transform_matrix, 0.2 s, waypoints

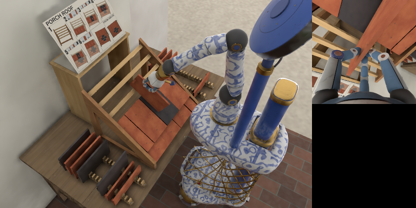R 478 127 1070, 53 -1 -85, 1 100 -1, 4, tips 0 -16 145, 4 5 145, -6 5 144. Base. Camera -110 966 2173, 34 -53 -78, -85 -53 -1
matrix: -0.850 0.010 0.526 0.478 0.002 1.000 -0.015 0.127 -0.526 -0.011 -0.850 1.070; gripper: 0.004; thumb: 0.000 -0.016 0.145; index: 0.004 0.005 0.145; middle: -0.006 0.005 0.144
base: 0.000 0.000 0.000

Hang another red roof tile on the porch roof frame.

matrix: -0.849 0.099 0.520 0.483 0.001 0.983 -0.186 0.146 -0.529 -0.157 -0.834 1.062; gripper: 0.031; thumb: 0.000 0.013 0.127; index: -0.027 -0.016 0.113; middle: 0.023 -0.013 0.115
base: -0.001 0.000 0.000
